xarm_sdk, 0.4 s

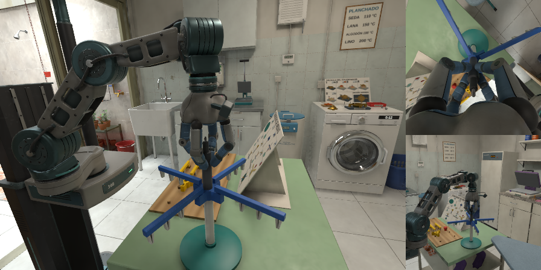R 555 -104 272, 0 0 -100, -100 9 0, 17, tips 0 -18 155, 18 0 157, 0 18 157, -18 0 157. Base. Camera 676 -520 471, -28 91 -30, 96 28 -5
arm.set_servo_cartesian([555.1, -104.1, 271.8, 179.8, 0.0, -95.3])
arm.set_gripper_position(90)
arm.move_thumb(0.0, -17.6, 155.4)
arm.move_index(17.8, 0.0, 156.6)
arm.move_middle(0.0, 18.4, 156.9)
arm.move_ring(-18.2, 0.0, 156.6)
base.move(0.0, 0.0, 0.0)

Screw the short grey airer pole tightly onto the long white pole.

arm.set_servo_cartesian([554.5, -104.4, 274.1, 179.6, 0.0, -78.2])
arm.set_gripper_position(144)
arm.move_thumb(0.0, -24.1, 156.0)
arm.move_index(24.5, 0.0, 157.2)
arm.move_middle(0.0, 25.2, 157.4)
arm.move_ring(-24.8, 0.0, 157.1)
